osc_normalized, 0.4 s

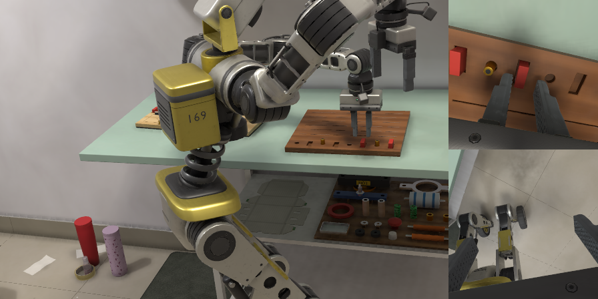R 330 -280 327, 0 0 -100, 0 -100 0, 110. L 440 35 57, 0 1 -100, -76 65 1, 26. Base. Camera -445 -1434 811, 28 87 -41, 93 -35 -12

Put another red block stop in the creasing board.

[0.000, 0.000, 0.000, 0.000, 0.000, 0.000, -1.00, 0.004, -0.009, -0.018, -0.007, 0.004, -0.002, 0.53, 0.000, 0.000, 0.000]
